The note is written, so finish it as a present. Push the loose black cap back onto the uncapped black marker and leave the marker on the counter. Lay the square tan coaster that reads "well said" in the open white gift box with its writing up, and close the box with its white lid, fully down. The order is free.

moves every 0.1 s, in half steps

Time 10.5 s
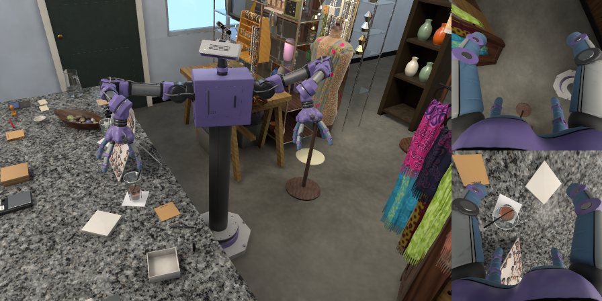C535 R380739564489596476405497531196t500390679i609500679m500609679r391500679 L619733610520591464425491435195t500610679i610500679m500390679r390500679

hold
Ri503500499r497500499
Ri513500494r487500494
Ri523500489r477500489
Ri526500486r474500486
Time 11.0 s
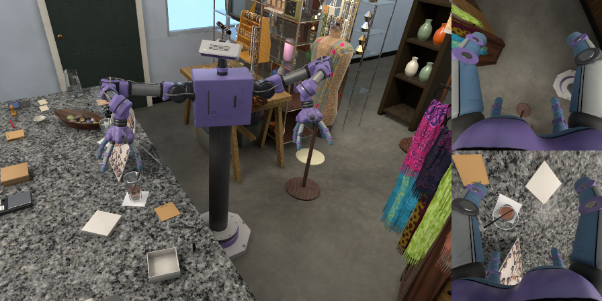C535 R380739564489596476405497531196t500390679i626500672m500609679r374500672 L619733610520591464425491435195t500610679i610500679m500390679r390500679

Ri522500486r478500486
Ri515500489r485500489
hold
Ri504500496r496500496
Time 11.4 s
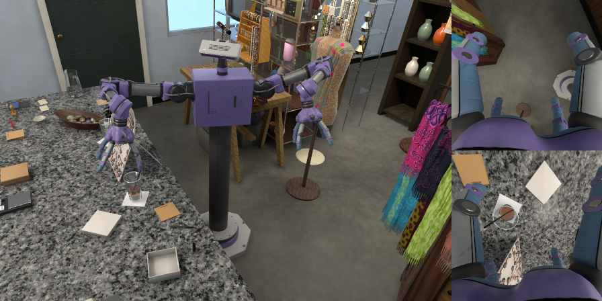C535 R380739564489596476405497531196t500390679i644500659m500609679r356500659 L619733610520591464425491435195t500610679i610500679m500390679r390500679

Rt500501500m500499500
R504488507500500502500t500512500m500488500
R508468517501500504500
R513442532500500508500t500510500m500489500
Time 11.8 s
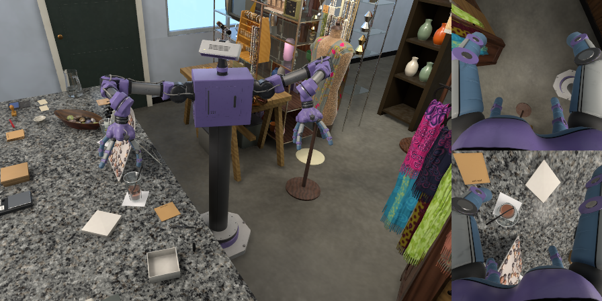C535 R380736566487596476405495531180t500400679i641500662m500599679r359500662 L619733609520591464425491435195t500610679i610500679m500390679r390500679

R518422547500500510500t500506499m500490499
R521414559501502512500t500505500m500489500
R522412565499502515500t500506500m500489500
R519414572499502515500t500507500m500488500
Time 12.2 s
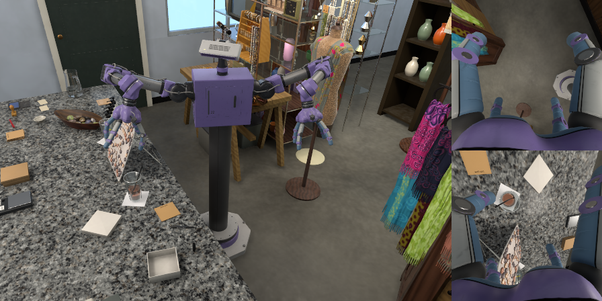C535 R385716579477594475406486532157t500409679i641500662m500586679r359500662 L619734610520591464425491435195t500610679i610500679m500390679r390500679

R516418576499502515500t500508500m500489500
R512420579499502513500t500508500m500489500
R509422582499500513500t500508500m500488500
R505424583497500513500t500508500m500488500
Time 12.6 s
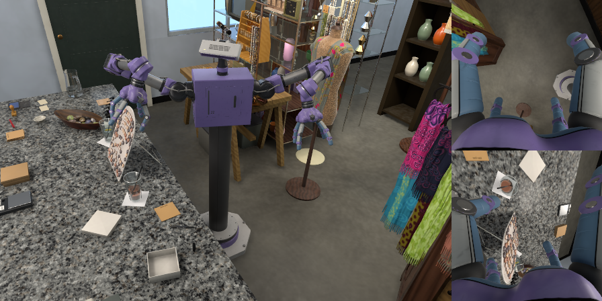C535 R387699595467591473408477533133t500419679i641500662m500571679r359500662 L619733610520591464425491435195t500610679i610500679m500390679r390500679

R504426585493498514500t500508500m500488500
R502428589490496512500t500508500m500488500
R500430590488494509500t500508500m500488500
R502436585483494506500t500511500m500488500
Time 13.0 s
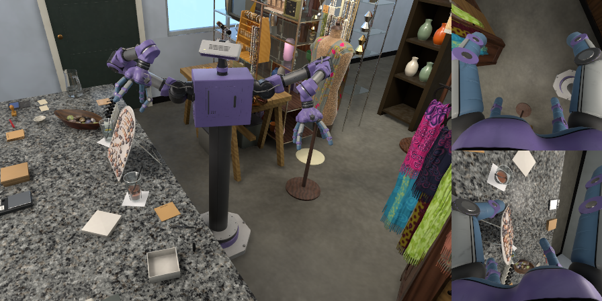C535 R388685611462585465409473532112t500428679i641500662m500559679r359500662 L619733609520591464425491435195t500610679i610500679m500390679r390500679

R507444582480492502500t500512500m500487500
R510450576478490501500t500512500m500487496
R512456569475490497500t500512500m500487491
R518458566473490496500t500512500m500489488
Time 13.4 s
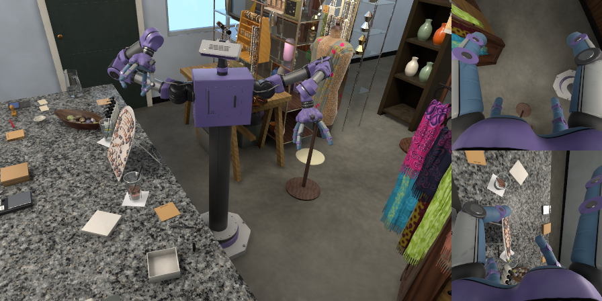C535 R391672629465576445407479530076t500445679i641500662m500541673r359500662 L619733610519591464425490435195t500610679i610500679m500390679r390500679

R521462559472486492500t500512499m500488488
R524462554469484490500t500512493m500489492
R528466545469484488500t500512489m500489496
R531466542469484488500t500511487
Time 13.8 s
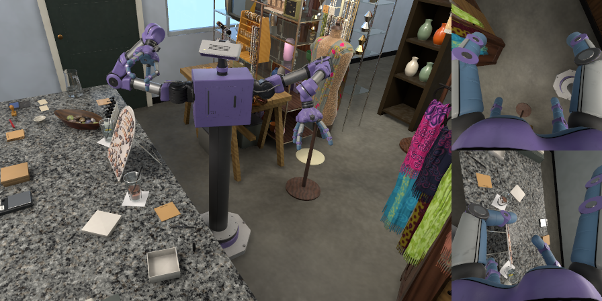C535 R396665638476565428403490524050t500459673i641500662m500529663r359500662 L619733609520591464425491435195t500610679i610500679m500390679r390500679

R533464538468482486500t500512490m500494499
R534464534468482486500t500510495
R537464531471480488500t500507498m500498500
R541462530471478488500t500505499
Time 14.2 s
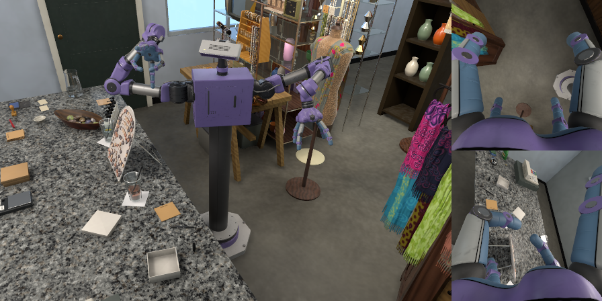C535 R403657645491548413401503512032t500472663i641500662m500523663r359500662 L619733610520591464425491435195t500610679i610500679m500390679r390500679

R542460526471478488500t500504499
R545456521471478488500t500496501m500499499
R551452518471476488500t500502500m500500499
R558448514473474487500m500501500
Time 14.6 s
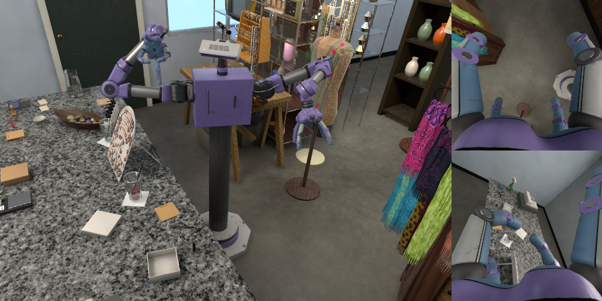C535 R415646651512525404401514492030t500474663i641500662m500523662r359500662 L619733610520591464425491435195t500610679i610500679m500390679r390500679

R560448504477474486500m500500501
R560448496481474488500m500500501
R563446491481474490500
R570440481480472492500
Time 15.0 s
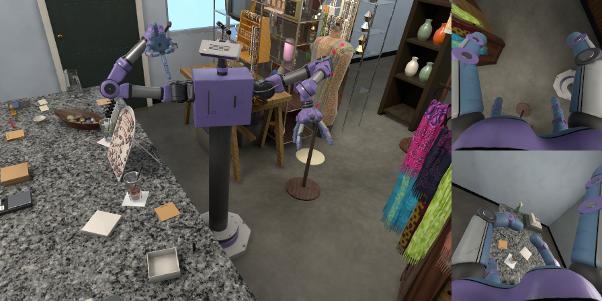C535 R428635649530510405406519472027t500476662i641500662m500523663r359500662 L619733610520591464425491435195t500610679i610500679m500390679r390500679

R577436469480472492500
R581434458482472492500
R581436448482472492500
R577440437482476493500
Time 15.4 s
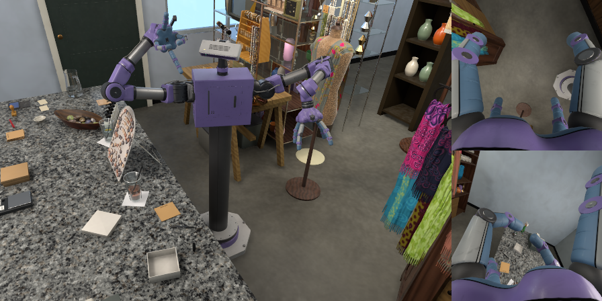C535 R445621640548497412414519452027t500476662i641500662m500523663r359500662 L620734610520591464425491435195t500610679i610500679m500390679r390500679

R571446430482478493500
R571452420482480493500
R564458413482484493500
R558464408480486494500
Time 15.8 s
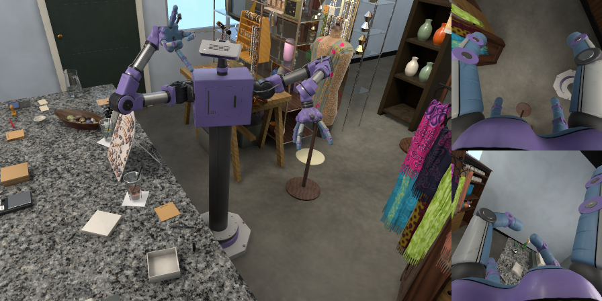C535 R459612623559485421422516439027t500476662i641500662m500523663r359500662 L619733610520591464425491435195t500610679i610500679m500390679r390500679

R555472401480490492500
R546482396480492492500
R541492393480494492500
R534500389480496492500
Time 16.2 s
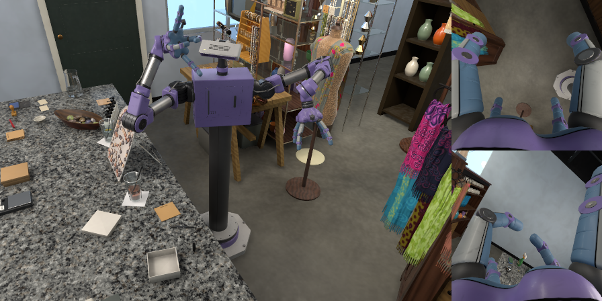C535 R468608602563471428427511433027t500476662i641500662m500523663r359500662 L619733610520591464425491435195t500610679i610500679m500390679r390500679

R530508388480498492500
R525516386478500492500
R521522387478500490500
R514528389477502488500
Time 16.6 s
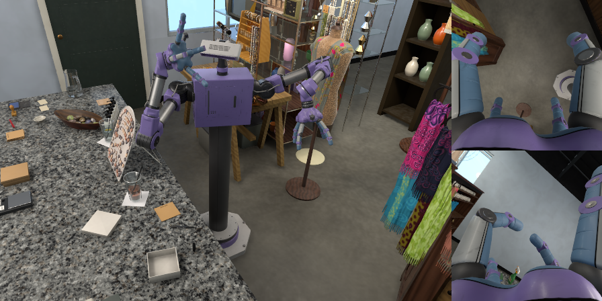C535 R474610579561457434428505431027t500476662i641500662m500523663r359500662 L619733610520591464425491435195t500610679i610500679m500390679r390500679

R507532394477504486500
R498538400476506485500
R488542402478508482500
R478546404479510478500
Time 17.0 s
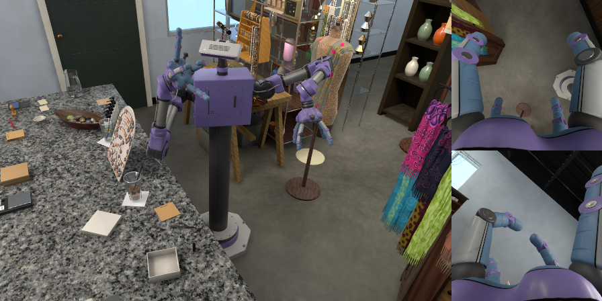C535 R473616561554442439426502433027t500476662i641500662m500523663r359500662 L619733610520591464425491435195t500610679i610500679m500390679r390500679

R475542419481512479500
R484528452489508488500
hold
R500502498
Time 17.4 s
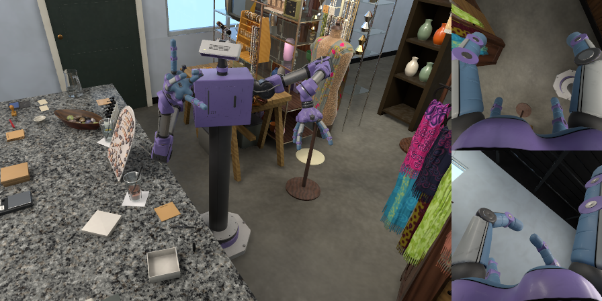C535 R469622551545432442423503436027t500476662i641500662m500523663r359500662 L619733610520591464425491435195t500610679i610500679m500390679r390500679

hold
R496508489499504496500
R479528459493510487500
R465550430487516478500
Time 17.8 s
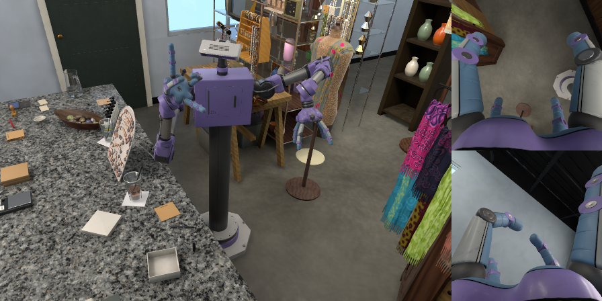C535 R466625545539428442421506439027t500476662i641500662m500523663r359500662 L619733610520591464425491435195t500610679i610500679m500390679r390500679

R456568417486520474500
R455574424486522472500
R459580429488524474500
R463588432490526473500
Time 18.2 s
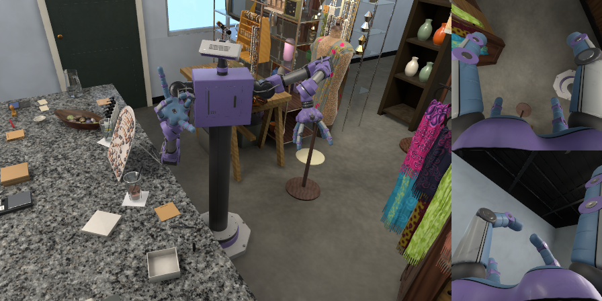C535 R456640530516418445414516452027t500476662i641500662m500523663r359500662 L619733609520591464425491435195t500610679i610500679m500390679r390500679

R473596438491528475500
R482602443491528475500
R489606447493528475500
R494606452495526475500
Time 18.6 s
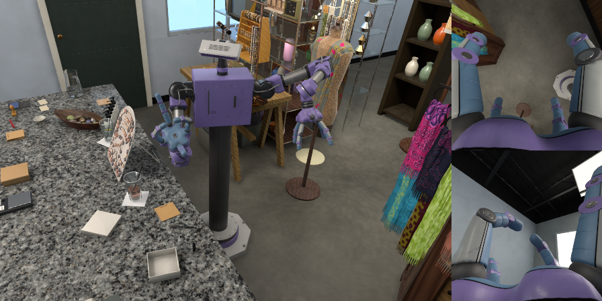C535 R451661519491414450410528467027t500476662i641500662m500523663r359500662 L619733610520591464425491435195t500610679i610500679m500390679r390500679

R494604454501526473500
R493600455506524470500
R486590454512520469500
R482582455518518468500
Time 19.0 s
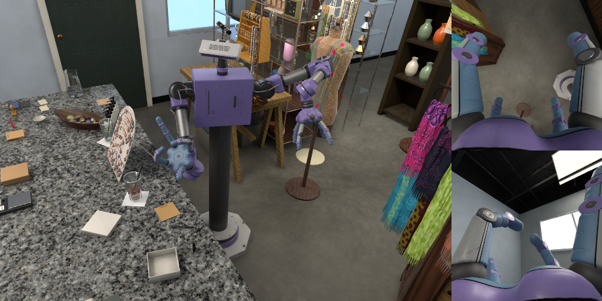C535 R448681509466420450413547483027t500476662i641500662m500523663r359500662 L619733610520591464425491435195t500610679i610500679m500390679r390500679

R478574455522516467500
R479570457524512468500
R477564460524510468500
R480564461526510468500
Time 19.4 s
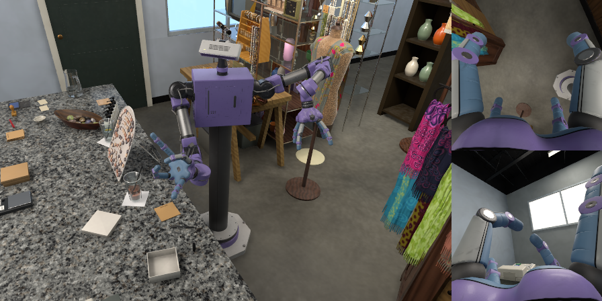C535 R442696501446439442425567500027t500476662i641500662m500523663r359500662 L619733610520591464425491435195t500610679i610500679m500390679r390500679

R482562465528508468500
R483558469528506468500
R484558473526506470500
R485556479526506470500
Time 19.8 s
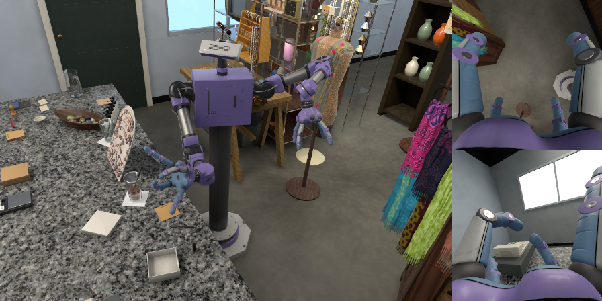C535 R438710494432464436441579517027t500477662i641500662m500523663r359500662 L619733610520591464425491435195t500610679i610500679m500390679r390500679

R487554484526506470500
R489552488528504470500
R492552493528504470500
R496548499526506470500
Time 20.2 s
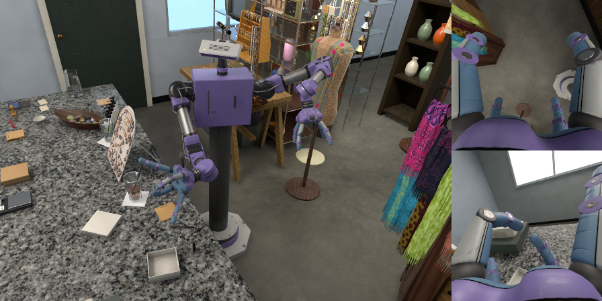C535 R436722492425492434460585535027t500477662i641500662m500523663r359500662 L619733610520591464425491435195t500610679i610500679m500390679r390500679

R498550502526506470500
R501548504528504470500
R502548510529502472500
R507548513529502472500
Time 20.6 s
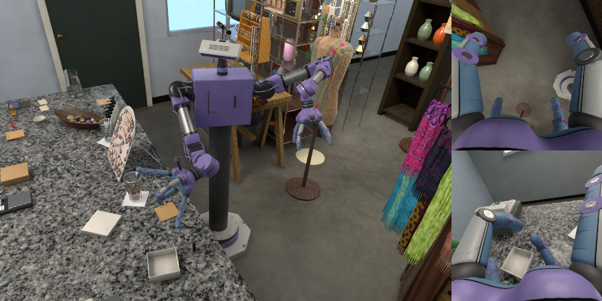C535 R436734494425520437478582552027t500477662i641500662m500523663r359500662 L619733610520591464425491435195t500610679i610500679m500390679r390500679

R511550514529502472500
R513550514529500472500
R516550517529498473500
R518550519529496473500
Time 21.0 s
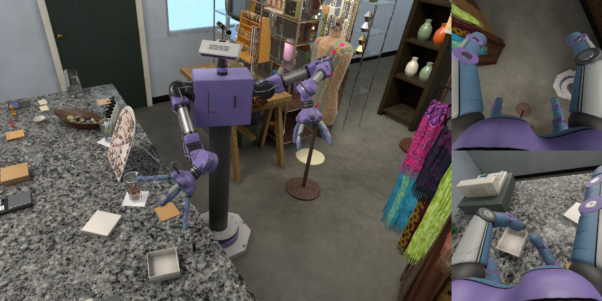C535 R439745497432546443493573568027t500477662i641500662m500523663r359500662 L619733610520591464425491435195t500610679i610500679m500390679r390500679

R523552520529496473500
R524554519531494473500
R526556519531492473500
R524558519529492473500
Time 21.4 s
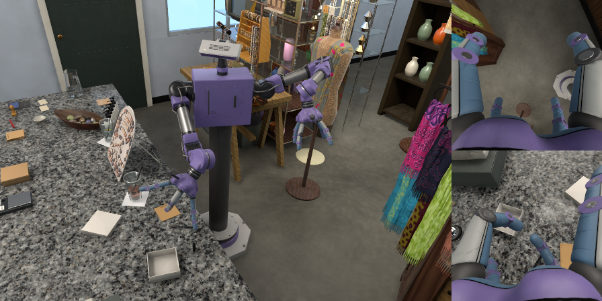C535 R445758502445569453501557582027t500477662i641500662m500523663r359500662 L619733610520591464425491435195t500610679i610500679m500390679r390500679

R527558521529492473500
R527560521529492473500
R525560523529492473500
R524562526529490473500
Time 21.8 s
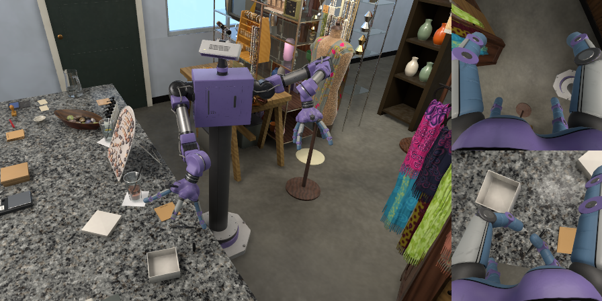C535 R451771507462586466505538592027t500477662i641500662m500523663r359500662 L619733610520591464425491435195t500610679i610500679m500390679r390500679

R524560526529490472500
R522560528529492472500
R521556530529492472500
R519554533529492473500
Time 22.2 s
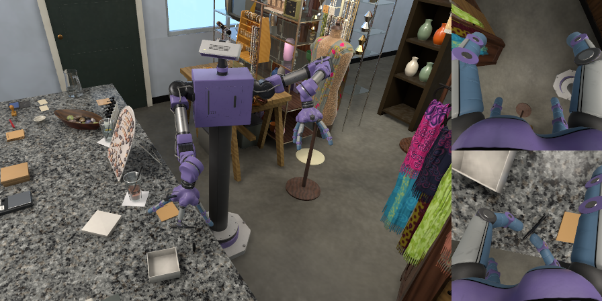C535 R457783514482597483503518598027t500477662i641500662m500523663r359500662 L619733610520591464425491435195t500610679i610500679m500390679r390500679

R515550534527492474500
R512544530525494474500
R507532523520496479500
R505520515514498487500
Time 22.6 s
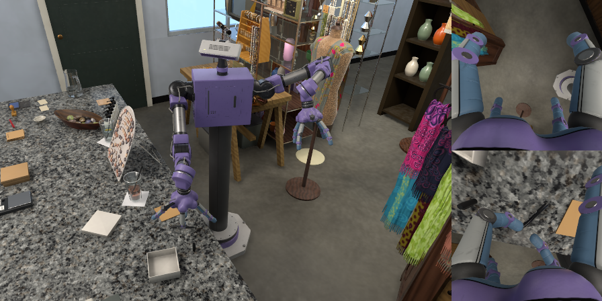C535 R459791520497600497501503600027t500477662i641500662m500523663r359500662 L619733609520591464425491435195t500610679i610500679m500390679r390500679

R504512509507498492500
hold
hold
hold
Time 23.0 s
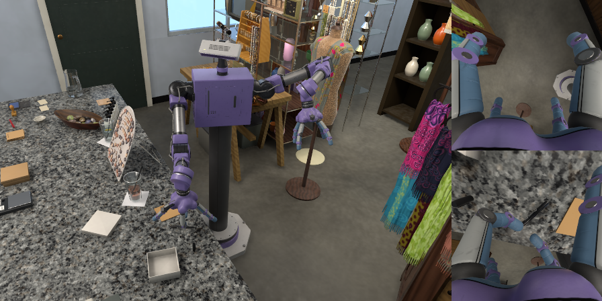C535 R460792521500600500500500600027t500477662i641500662m500523663r359500662 L619733610520591464425491435195t500610679i610500679m500390679r390500679

R502518500500498500500
R502534502500496500500
R502546502
R502544500500498500500
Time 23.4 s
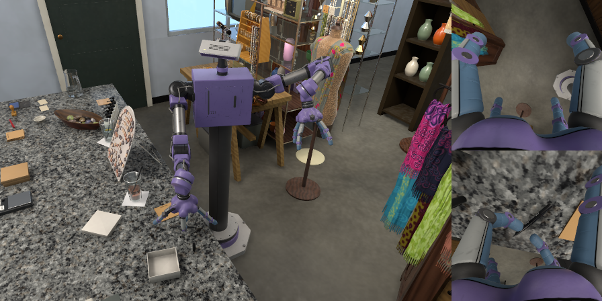C535 R460800521500600500498500600027t500477662i641500662m500523663r359500662 L619733610520591464425491435195t500610679i610500679m500390679r390500679

R502536500
R502526502
R500518502
R500514500
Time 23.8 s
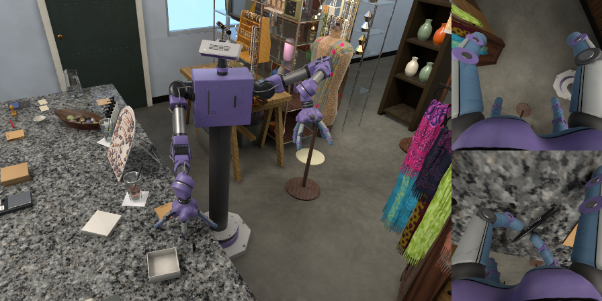C535 R461805521500600500497500600027t500477662i641500662m500523663r359500662 L619733610520591464425491435195t500610679i610500679m500390679r390500679

R500508498
Rt500500501
Rm500501501
hold
Rt500504501m500496501
hold
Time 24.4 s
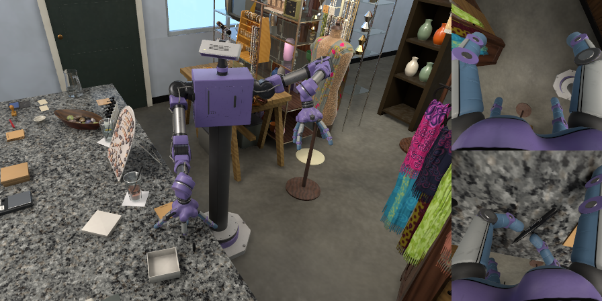C535 R461805521500600500498500600022t500480662i641500662m500521662r359500662 L619733610520591464425491435195t500610679i610500679m500390679r390500679

Rt500504501
Rt500504501m500496501
Rt500504501m500496501
Rt500504501m500496501
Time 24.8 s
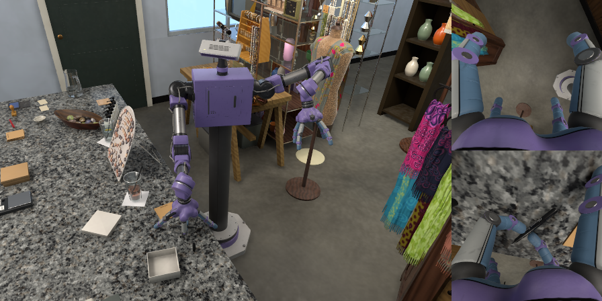C535 R461805521500600500498500600011t500485662i641500662m500516662r359500662 L619733610520591464425491435195t500610679i610500679m500390679r390500679

Rt500504501m500496501
Rt500504501m500496501
Rt500500499m500499499
Rt500501498i502500498m500496497r498500498
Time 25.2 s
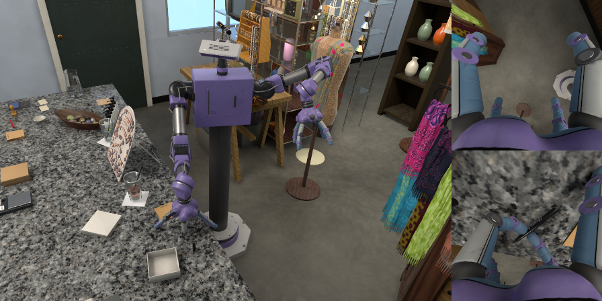C535 R461805521500600500498500600007t500487662i641500662m500514662r359500662 L619733610520591464425491435195t500610679i610500679m500390679r390500679

Rt500502497i497500502m500495496r503500502
Ri494500505r506500505
Ri493500506r506500504
Ri492500506r504500503
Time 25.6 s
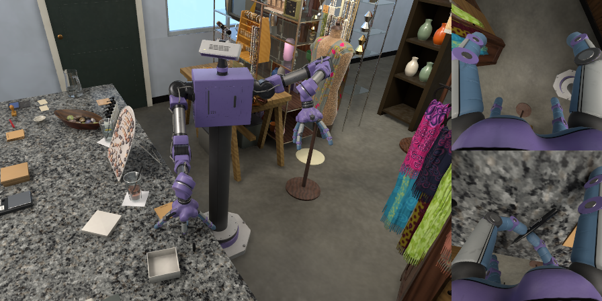C535 R460805521499600500498500600006t500487662i638500664m500513661r367500668 L619733610520591464425491435195t500610679i610500679m500390679r390500679

hold
R500504502i492500506r505500503 L500500498t500494500i494500500m500506500r506500500
R500498502i492500506r503500502 L500502490500500508500t500488500i488500500m500512500r512500500
R500490500 L498504482499498516500t500489500i488500500m500512500r512500500
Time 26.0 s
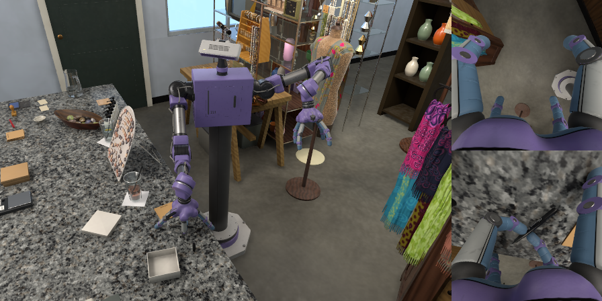C535 R460804521499600500497500600007t500487662i635500667m500513662r371500671 L619734608516592464425488435182t500601679i601500679m500399679r399500679

R502478500r503500501 L500506471497496525500t500491500i489500500m500511500r511500500
R502468500i495500503r502500501 L497504464496494531500t500494500i489500500m500511500r511500500
R500460498r503500501 L498506460495494536500t500495500i489500500m500511500r511500500
R501458496500504498500r505500503 L499504457495494536500t500495500i489500500m500511500r511500500
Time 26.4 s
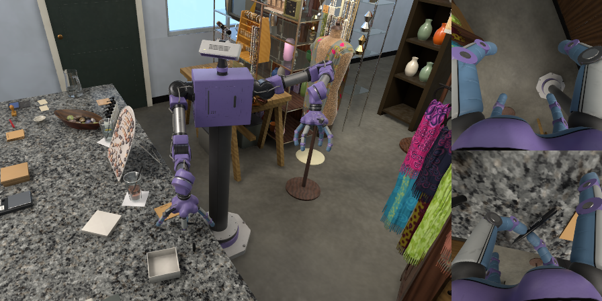C535 R461799521500600500498500600007t500487662i628500671m500513662r374500672 L618735602499593463432472432162t500593679i589500679m500411679r411500679

R504464491501510494500i496500502 L498506460494494538500t500493500i489500500m500511500r511500500
R509472486500518490500i495500503r505500503 L498504462494492538500t500492500i489500500m500511500r511500500
R513478483499522488500i494500503r502500501 L500508461494494538500t500491500i488500500m500512500r512500500
R514484481499522488500 L500508463495494536500t500491500i488500500m500512500r512500500
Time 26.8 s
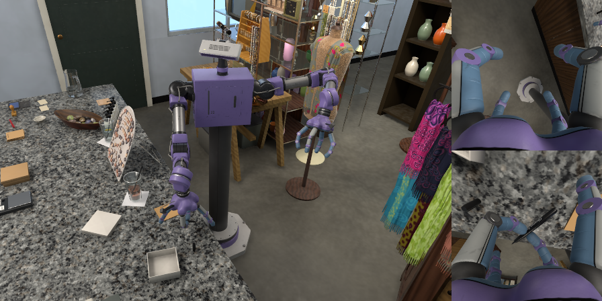C535 R463792518507600499511500599007t500487662i623500674m500513662r380500676 L617736593473587458447450431136t500582679i574500679m500426679r426500679

R512488481499522488500i496500502 L497508466495494536500t500491500i488500500m500512500r512500500
R514490481501522487500i496500502r501500500 L499508465495492536500t500491500i488500500m500512500r512500500
R512488481501522487500 L499508467493492536500t500491500i488500500m500512500r512500500
R510488481499524488500 L498510470493494536500t500489500i488500500m500512500r512500500
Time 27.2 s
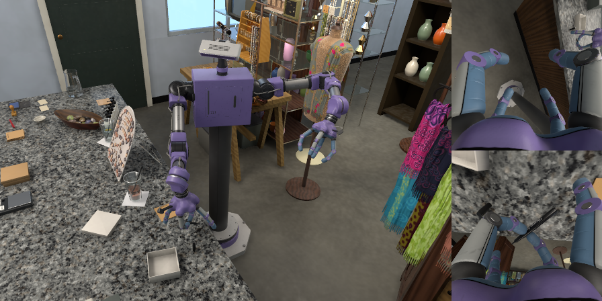C535 R466790514514599498525498597007t500487662i619500676m500513662r381500676 L616737587456577454464438430114t500572679i561500679m500439679r439500679

R512490481499524488500i498500501r503500501 L498510472494494538500t500488500i488500500m500512500r512500500
R512490481499522488500 L499510474496492538500t500488500i494500500m500506500r506500500
R512490481501522487500 L499510474495492536500t500488500i494500500m500506500r506500500
R514492481501522487500 L499512476495492536500t500487500i496500500m500504500r504500500
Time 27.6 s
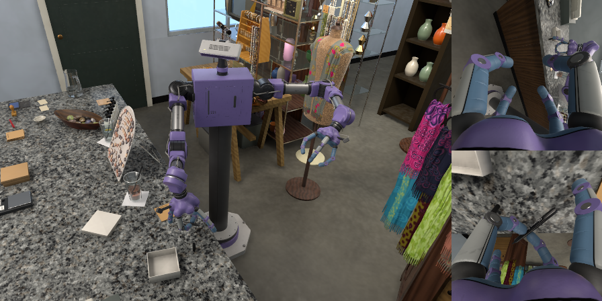C535 R469787510523597495543494590007t500487662i618500677m500513662r383500677 L615739580438559448489428432086t500555679i550500679m500450679r450500679

R512490481501522487500 L497512478495492536500t500497499i494500499m500506499r506500499
R512490481501522487500 L498512480493490536500t500492498i485500496m500515496r515500496
R510490481501522487500 L499510484493488536500t500496499i496500499m500504499r504500499
R512492479503522487500 L501510484495488536500t500491499i492500498m500508498r508500498
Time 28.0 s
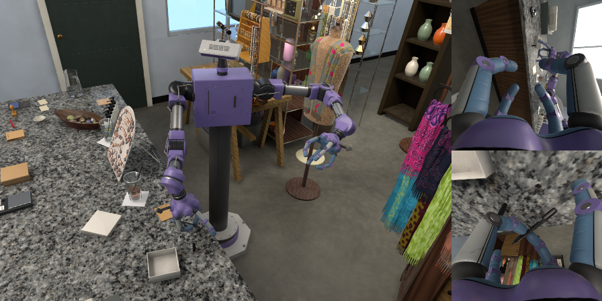C535 R472785506531595492556488582007t500487662i618500677m500513662r383500677 L614741576429539441513425435068t500547678i541500677m500459677r459500677

R512492479503522487500 L499510486495488536500t500500501i508500502m500492502r492500502
R512492481501522487500 L494510489493488536500
R512492481501522487500 L492510491493486534500
R514492479503522485500 L492508493495486534500
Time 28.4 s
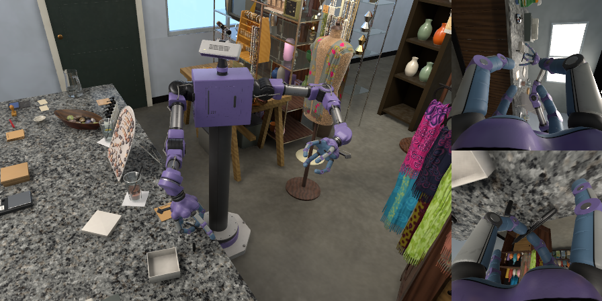C535 R475783501538592489567480571007t500487662i618500677m500513662r383500677 L613742574427517434538429440075t500547679i547500679m500453679r453500679

R514492479503522485500 L493506495495486536500
R512492481503522487500 L489502496495486536500
R512492481503522487500 L489504498495484536500
R512494479505522485500 L491504498497484533500
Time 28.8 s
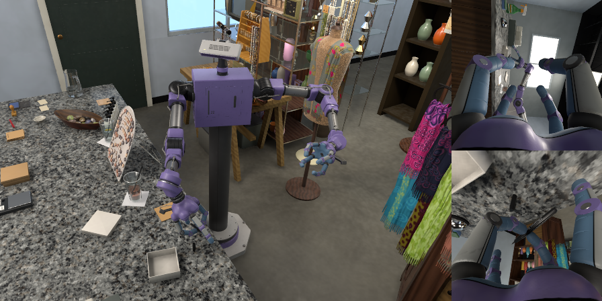C535 R478782497545588485575471559007t500487662i618500677m500513662r383500677 L611742573433497426561440447075t500547679i548500679m500452679r452500679

R510494480505522485500 L489506498499482533500
R512492479503520485500 L492504500499482535500
R512492479503520485500 L490506500499482533500
R510494481505520487500 L489504498500482531500
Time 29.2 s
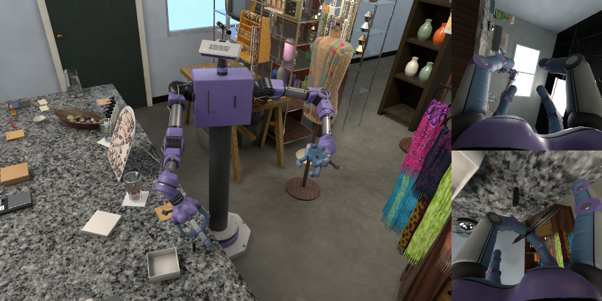C535 R481780492552583481580461546007t500487662i618500677m500513662r383500677 L610743572446482418579457457075t500547679i548500679m500452679r452500679

R506496489 L493504497500488520500
R503498495500504498500 L498502498
hold
hold
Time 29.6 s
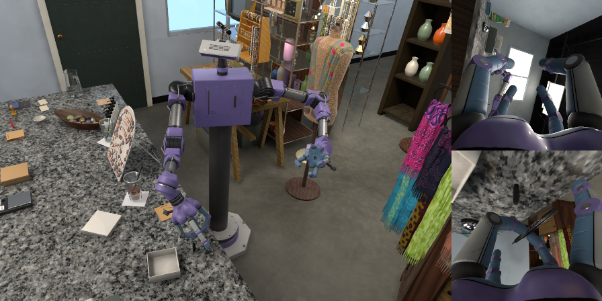C535 R481780491553582479581459543007t500487662i618500677m500513662r383500677 L609743572450478416583462460075t500547679i548500679m500452679r452500679

R505498493503508493500 L491502496501490512500
R509494484505518487500 L480502490503482524500
R510492480505520485500 L470502482506480529500
R512492479505520487500 L466500472510482529500
